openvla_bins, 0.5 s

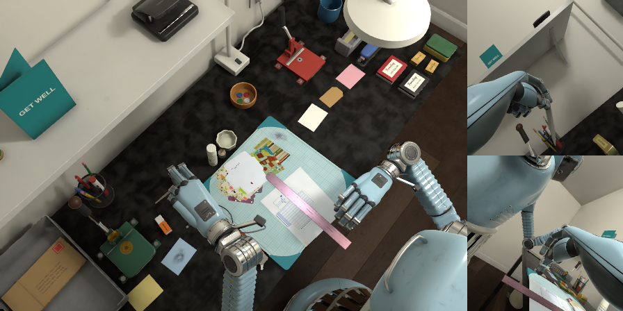R 322 178 1121, -44 71 56, -57 26 -78, 33, tips 16 64 127, 25 114 127, 6 114 127, -11 115 122, -28 118 106. L -126 70 1000, -38 -4 92, 53 81 26, 0, tips 16 -86 124, 25 -101 127, 7 -100 128, -9 -65 58, -22 -63 51. Camera 1958, -1 -40 -92

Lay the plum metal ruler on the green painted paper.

128 128 128 128 128 128 79 128 128 128 128 128 128 128 128 128 128 128 128 128 128 128 75 109 115 114 127 60 0 128 129 128 128 128 128 127 128 127 128 128 128 128 128 128
